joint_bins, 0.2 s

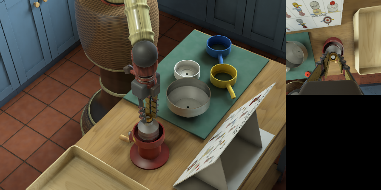R joints 36 41 18 62 0 60 -39, 629 -435 223, -1 0 -100, 6 -100 0, 29. Torso joints 246. Camera 1427 -1200 1444, -51 48 -71, 71 70 -4

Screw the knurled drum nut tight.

128 129 128 127 128 129 208 0 128
